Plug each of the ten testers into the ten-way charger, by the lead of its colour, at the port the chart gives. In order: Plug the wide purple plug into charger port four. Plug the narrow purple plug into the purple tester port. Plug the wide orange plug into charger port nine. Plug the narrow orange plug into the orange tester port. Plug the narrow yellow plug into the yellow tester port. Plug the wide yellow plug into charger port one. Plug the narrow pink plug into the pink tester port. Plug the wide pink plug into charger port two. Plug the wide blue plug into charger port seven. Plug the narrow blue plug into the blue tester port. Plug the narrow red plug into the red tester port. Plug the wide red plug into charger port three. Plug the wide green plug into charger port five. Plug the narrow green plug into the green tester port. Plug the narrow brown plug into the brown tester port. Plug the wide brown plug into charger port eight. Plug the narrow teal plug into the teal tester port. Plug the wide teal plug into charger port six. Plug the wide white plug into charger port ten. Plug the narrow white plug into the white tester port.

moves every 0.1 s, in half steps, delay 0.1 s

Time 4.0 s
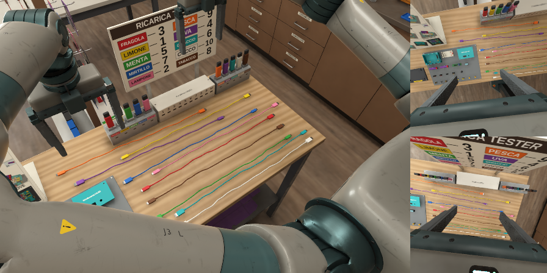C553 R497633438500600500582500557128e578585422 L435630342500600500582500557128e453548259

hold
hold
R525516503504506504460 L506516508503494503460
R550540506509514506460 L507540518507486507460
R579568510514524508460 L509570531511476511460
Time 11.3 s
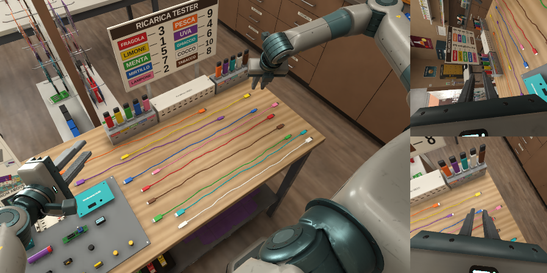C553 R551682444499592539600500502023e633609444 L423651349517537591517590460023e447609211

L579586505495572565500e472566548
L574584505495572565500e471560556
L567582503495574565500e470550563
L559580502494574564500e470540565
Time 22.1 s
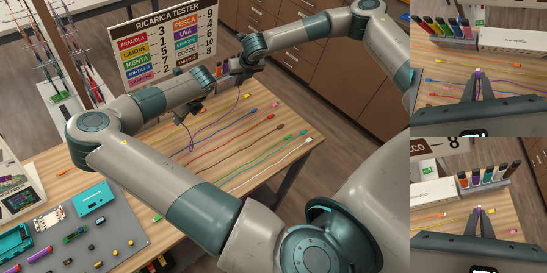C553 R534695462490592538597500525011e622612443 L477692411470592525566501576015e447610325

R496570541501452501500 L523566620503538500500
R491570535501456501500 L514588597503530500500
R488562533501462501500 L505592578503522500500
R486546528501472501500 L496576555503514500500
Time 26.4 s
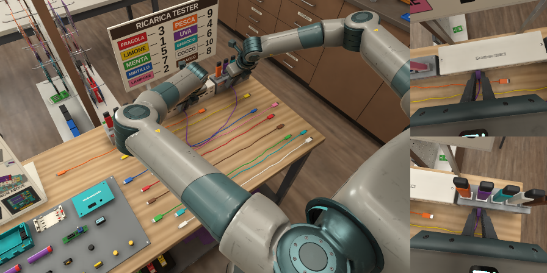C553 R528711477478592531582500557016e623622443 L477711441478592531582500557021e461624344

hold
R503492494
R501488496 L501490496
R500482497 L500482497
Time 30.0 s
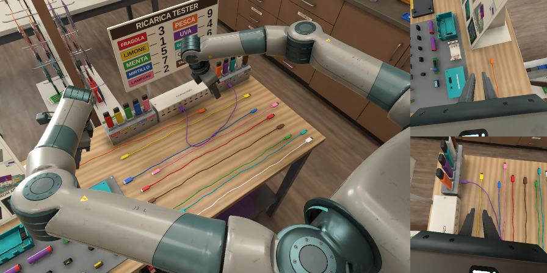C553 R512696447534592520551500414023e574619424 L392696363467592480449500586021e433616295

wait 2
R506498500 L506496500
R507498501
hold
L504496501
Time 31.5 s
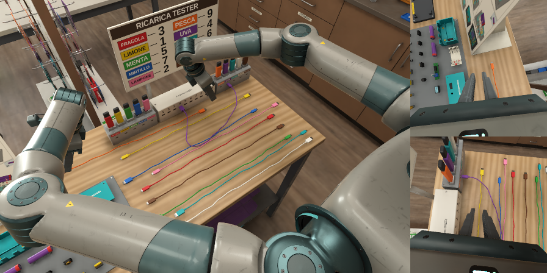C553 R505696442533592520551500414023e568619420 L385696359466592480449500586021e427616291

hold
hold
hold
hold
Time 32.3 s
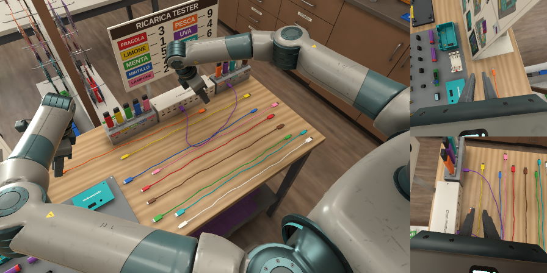C553 R501696439534592520551500414023e563619417 L380697356467592480449500586021e422616288

hold
hold
hold
hold
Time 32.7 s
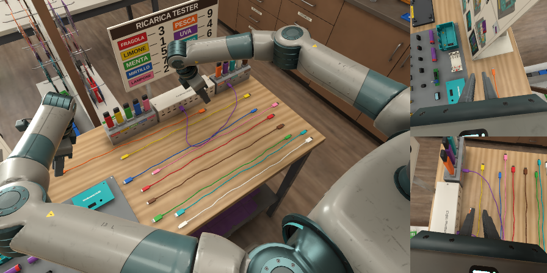C553 R502696440533592520551500414023e563619417 L381696357466592480449500586021e422615288

hold
hold
R500512506 L492504517
R495526514 L478514537
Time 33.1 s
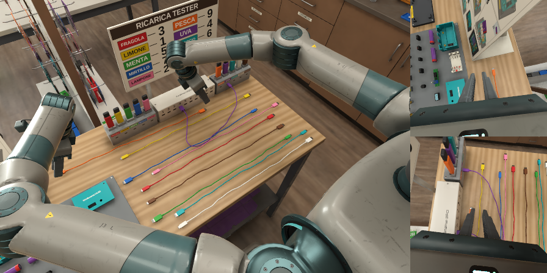C553 R501696440534592520551500414023e563619417 L381696356467592480449500586021e422616288

R486542523 L461530560
R482552527 L451542570
R482550524 L457548561
R486540520 L471546544
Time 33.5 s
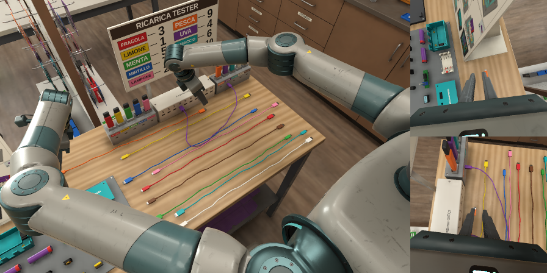C553 R499702443534592519551500414023e559623414 L375701365467592480449501586021e425619298

R492524511 L485532524
hold
L499504501501500501500
L503500500
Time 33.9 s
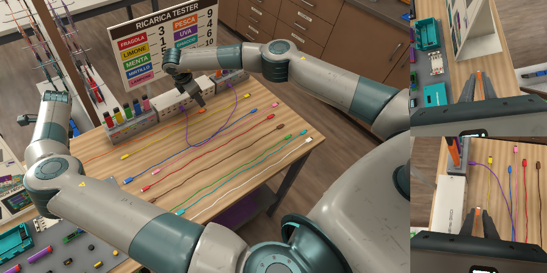C553 R497707445534592520551500414023e556626410 L371707369467592480449500586021e429623307

hold
hold
hold
hold
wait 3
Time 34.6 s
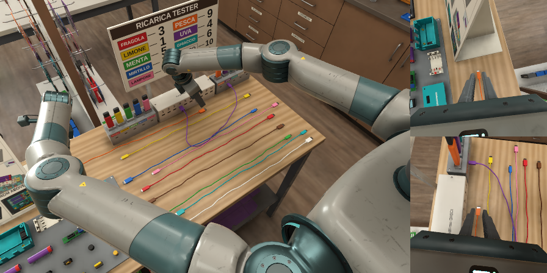C553 R497707445534592520551500414023e555626410 L371707370467592480449500586021e430624307

R507496498
hold
hold
R504498499
hold
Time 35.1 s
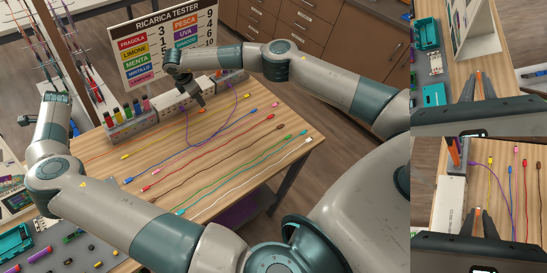C553 R497707445533592520551500414023e556626411 L371707370467592480449500586021e430624307

hold
hold
R504526499 L503524497
R504552499 L503550497
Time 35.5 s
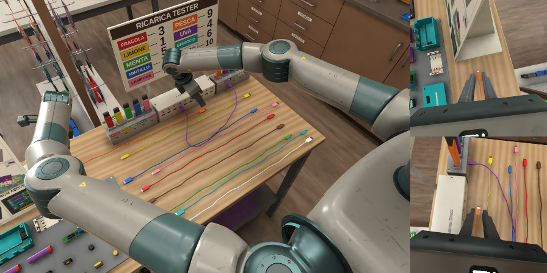C553 R497707445534592520551500414023e556626411 L371707370467592480449500586021e430624307

R504572499 L504570496499498501500
R503572497 L503568497
R504554499500500500500 L503550497
R504534499 L504530499501500501500
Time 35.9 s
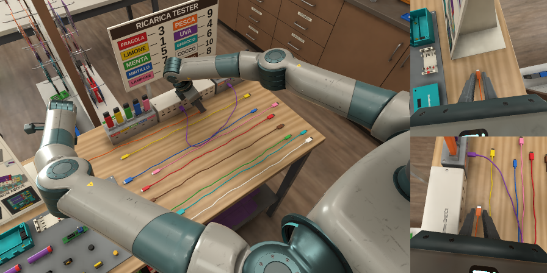C553 R497717445534592520551500414023e554632408 L371717369467592479448501585021e431629310

hold
hold
R506500497
R506500497500500500477 L503498497500500500479
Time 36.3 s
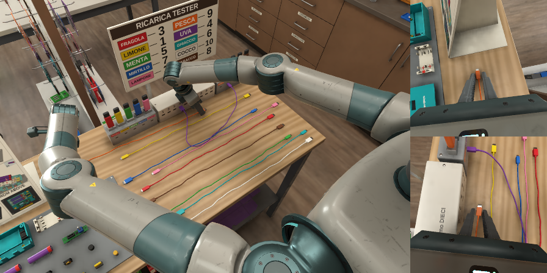C553 R497720445534592520551500414023e553635406 L371720369466592480448500585021e432631310

hold
hold
hold
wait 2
R499478496500496500500 L510478501500502500500
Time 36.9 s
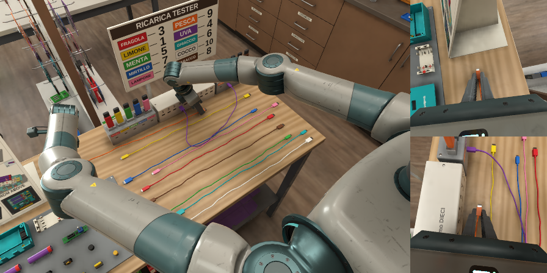C553 R497720445534592520551500414015e552635406 L371720369467592480448500585011e432631310

R496458493500490500500 L518456507500506500500
R497438494500478500500 L531426511500516500500
R504430496499466501500 L543404514500528500500
R510430496499454501500 L551390513500538500500
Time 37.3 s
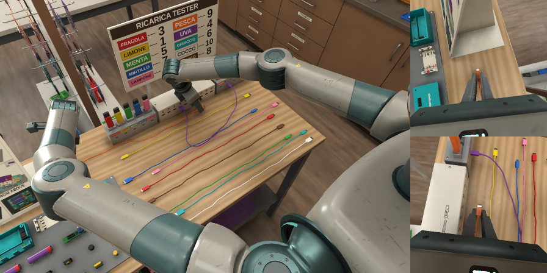C553 R496714445533592522556500417015e554632408 L373714371466592481452500588011e430628308

R513432498499450501500 L558384515500544500500
R513434501500446500500 L565394522500548500500
R511432503500446500500 L575410529499548499500
R510432501500446500500 L591438541499550499500
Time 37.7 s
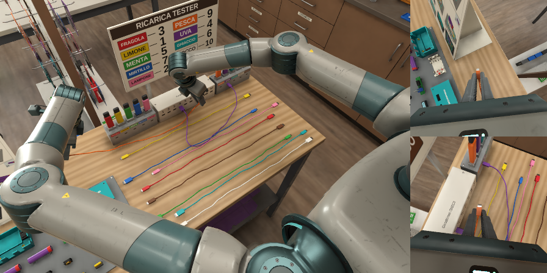C553 R497704445525592530576500435015e562623416 L382697373461592490474499596011e425618299

R511434500499446499500 L607464551499548499500
R516438501499446499500 L621486559499548499500
R521446501499446499500 L627500565500548500500
R531462505500446500500 L631506569500550500500
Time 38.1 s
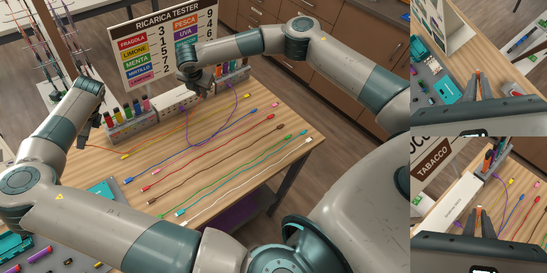C553 R498694445516592536592500460015e570615422 L398692381461592500499500600011e425613297

R541478507500446500500 L632510568500550500500e516502546
R551494508500446500500 L634512569500550500500e519502549
R557502508500444500500 L634512569500548500500e522504558
R555512509500444500500 L634512569500548500500e526506559
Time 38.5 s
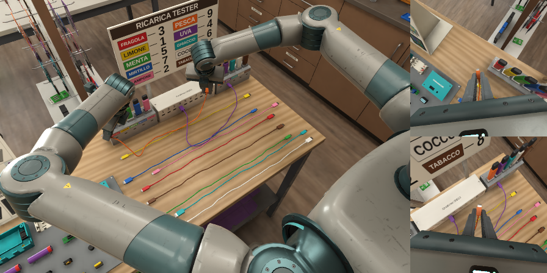C553 R504691446505592539599500488015e582610428 L417693392461592510526500597011e427613302

R551518511500444500500 L634512569499548499500
R537532514499446499500 L634510569500548500500
R523546517500446500500 L635512568500550500500
R507560521500446500500 L635512568501550499500
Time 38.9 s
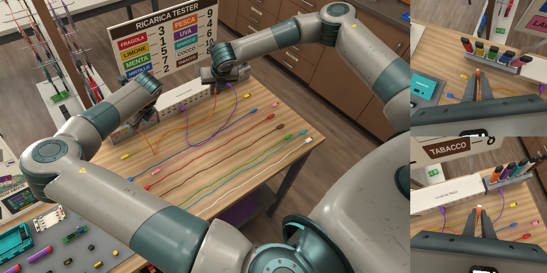C553 R511695448493592539598500518015e596610433 L438695402465592519549501587011e431613311

R496568524500446500500 L634512566501550499500
R490570524500448500500 L631512566500548497500
R489566523499452501500 L628512563500546500500
R486550523500464503500 L611510555500540500500
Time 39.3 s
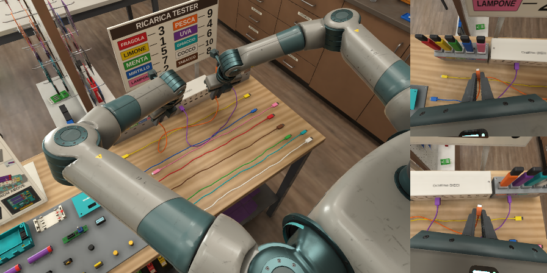C553 R510705452483592535589499545015e603616434 L458698413472592527570501571011e436615320

R486532523500476503500 L590506543500532500500
R489516517 L557502525
L528500511501512499500
hold
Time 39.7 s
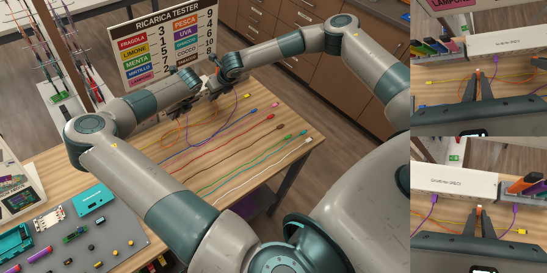C553 R509711456478592532583501556015e604620435 L471699420476592531581501559011e442616328

hold
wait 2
L501498499
hold
R499498496
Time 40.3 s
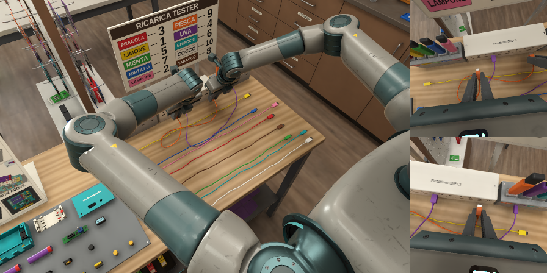C553 R508711456477592532582501557015e604620434 L472699420477592532582500557011e442617329

R496498496501498499500 L500498497
hold
hold
R500498497500500500500
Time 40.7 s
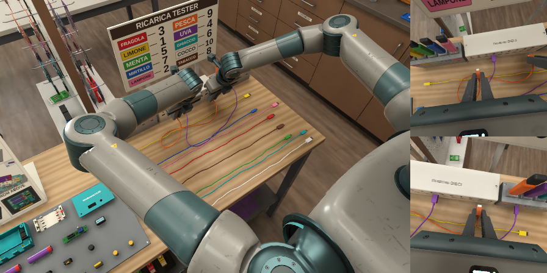C553 R508711456478592532582500557015e603620434 L472699420477592532582500557011e442617329

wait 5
R499496501
R494496506
R492496511
R489496514
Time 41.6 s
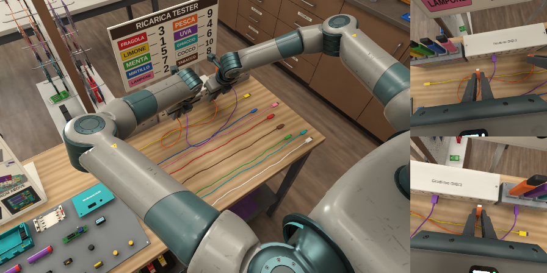C553 R507711456478592532582500557015e603620434 L472699420477592532582500557011e442617329

R487498516
R488498519
R488498519
R485498521
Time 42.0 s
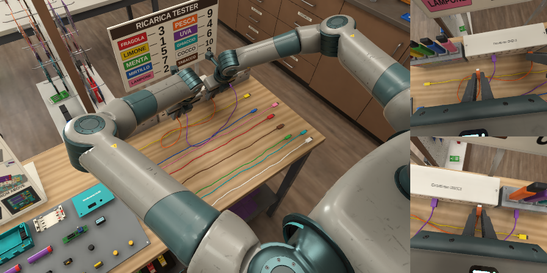C553 R506711458478592532582500557015e601620434 L472699420477592532582500557011e442617329

R486498520
hold
hold
hold
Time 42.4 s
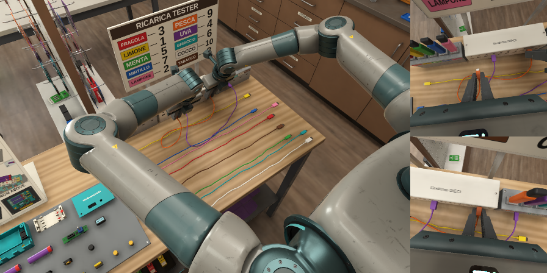C553 R505711460479593531582500557015e600621433 L472699420477592532582500557011e442617329

R497498506
R500498503503500503510
R501498501503500503506
hold
hold
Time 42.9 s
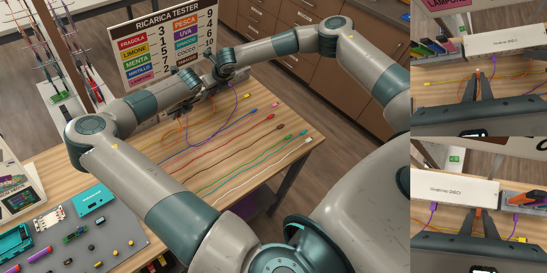C553 R504711461478592531582500557025e600621434 L472699420477592532582500557011e442617329

hold
hold
hold
hold
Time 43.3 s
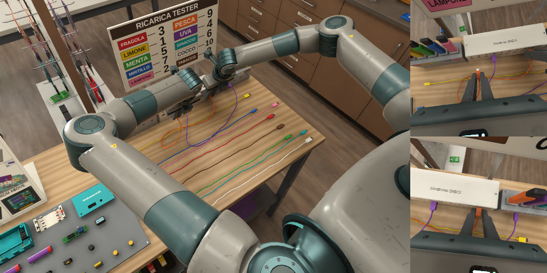C553 R505711460477592532582500557021e601621434 L472699420477592532582500557011e442617329

R500498497
R500492497
R501480496
R507460493500504500500
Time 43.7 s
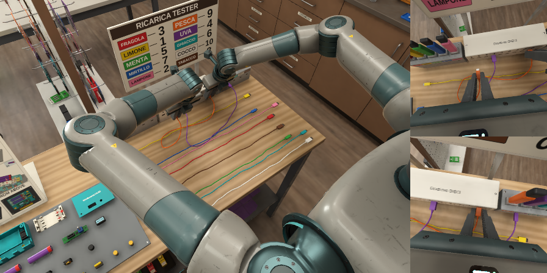C553 R505711460478592532582500557021e601621434 L472699420477592532582500557011e442617329

R518438490500508500503 L503498500
R539416485500520500500 L516498507
R563406484500530500500 L533498518
R592412483500540500500 L556496532
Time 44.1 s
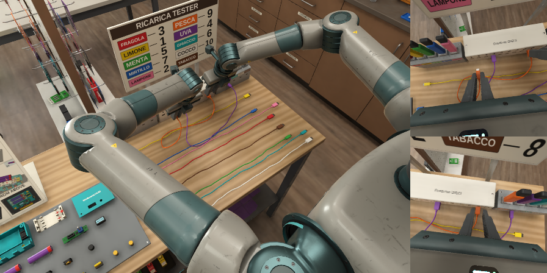C553 R507703459479592533584500554024e603616434 L472699420477592532582500557011e443617329

R614430486500546500500 L574494544
R633454490500546500500 L586494553
R643472491500546500500 L593496557
R648484491499546499500e596486504 L593496557
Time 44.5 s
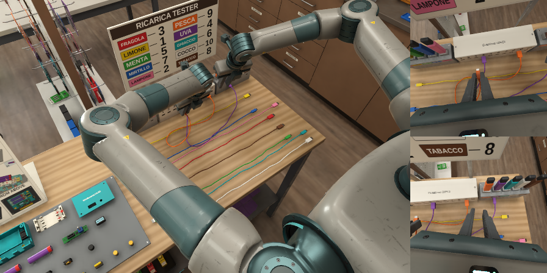C553 R522692457486592537594501535024e614609436 L482699426477592532582500557011e449617337

R648490491499546499500e592488500 L595496557
R648492491499544499500 L593494557
R650494490500544497500 L593494557
R647494490499544499500 L590494554
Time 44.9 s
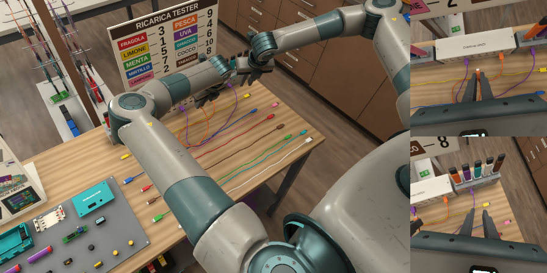C553 R544690456495592539599501511024e630606436 L496699435477592532582501558011e461618347

R641494490499542499500 L584494551
R622494490499536499500 L570496540
R597494492500530497500 L553496532
R561496492 L533496518
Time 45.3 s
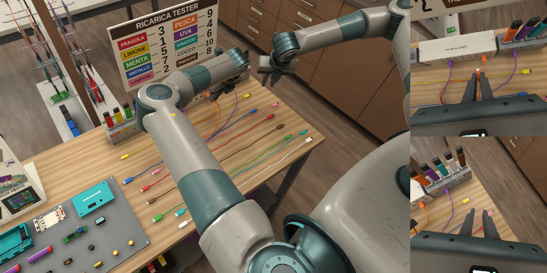C553 R566689455503592539599501490024e646607434 L509698444477592532582501557011e474619355

hold
hold
R503498497
hold
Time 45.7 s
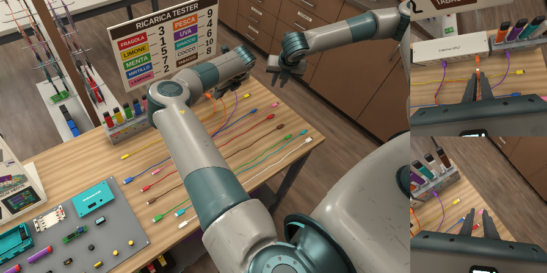C553 R573689454507592539598500482024e651607433 L514698446477592532582500557011e478619358

hold
hold
hold
L497496494
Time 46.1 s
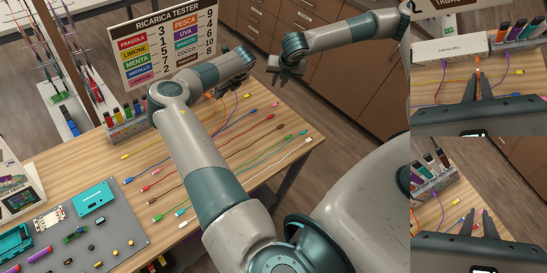C553 R574689454507592538598500481024e651607433 L514698446477592532582500557011e478619358

hold
hold
hold
hold
B500496500
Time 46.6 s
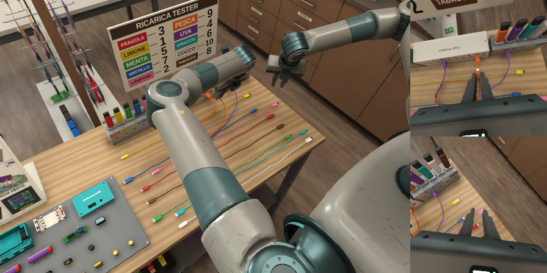C553 R574689454507592538598500481024e651607433 L513698446477592532582500557011e478619357

B500484500
B500471500
B500463500
B499465500
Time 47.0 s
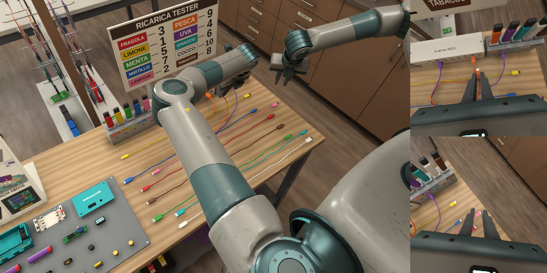C553 R579688458508592539598500481024e656607436 L519697450478592532582500557011e483619361

B499477500
hold
hold
hold
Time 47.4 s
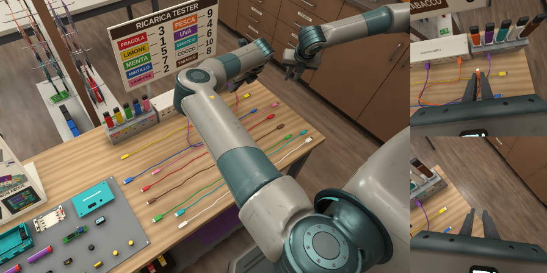C553 R588689464507592538598500481024e665607442 L528698455476592532582501557011e491619366

hold
hold
hold
hold
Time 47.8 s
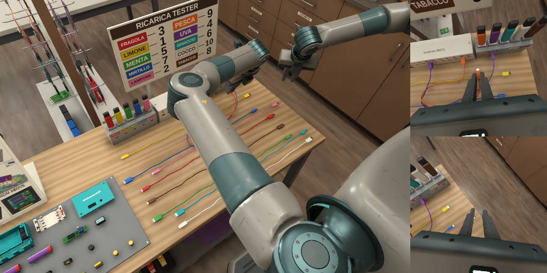C553 R586689463507592538598500481024e664607442 L526698454477592532582500557011e491619366

hold
hold
hold
hold
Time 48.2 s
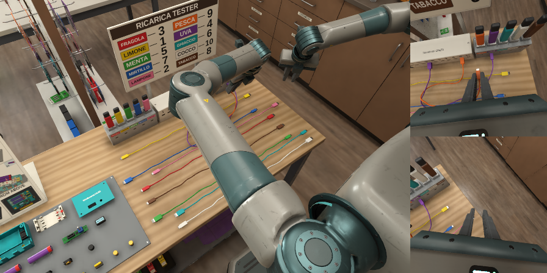C553 R586689463507592538598500481024e664607442 L526698454477592532582500557011e491619366

hold
L509520514
L509544531
L501566551
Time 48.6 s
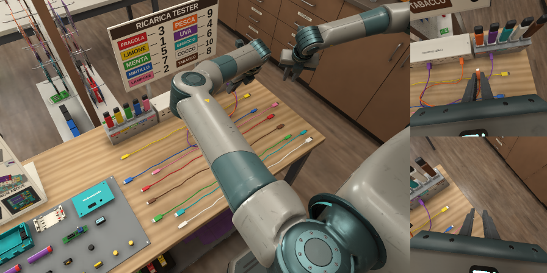C553 R587689463507592538598500481024e664607442 L527699456477592532582500557011e491619366

L485572564
L477556558
L477536547
R499496496 L481514529
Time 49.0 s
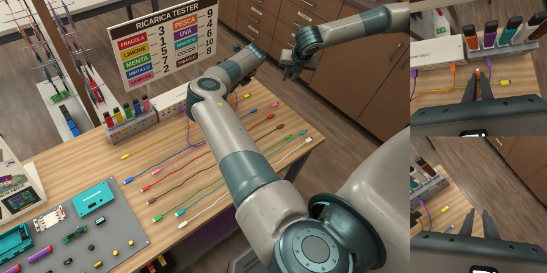C553 R587689463507592538598500481024e664607442 L525709465477592531582501558011e501627370

hold
hold
L499498499
hold
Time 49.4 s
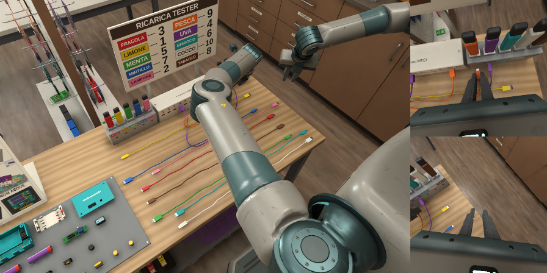C553 R586689463507592538598500481024e664607442 L523711468477592532582500557011e503629370

hold
hold
hold
hold
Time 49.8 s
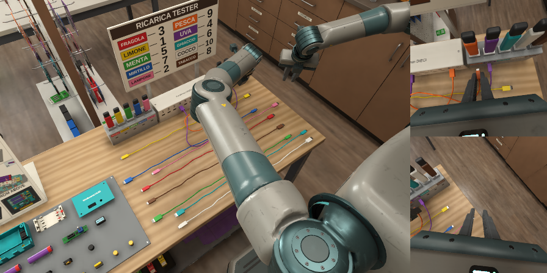C553 R586689463507592538598500481024e664607442 L523711468477592532582500557011e504629370

hold
hold
L499496496
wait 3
L494498500
L492498503
L489498509
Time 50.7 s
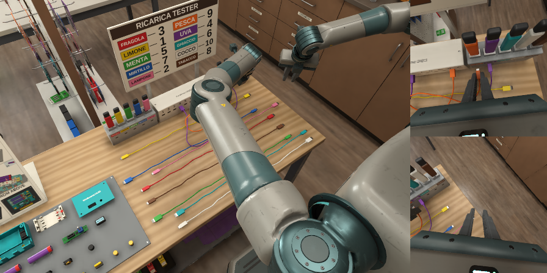C553 R586689463507592538598500481024e664607442 L523711468477592532582500557011e503629370

L489498511
L487496513
L487496513
L485498516
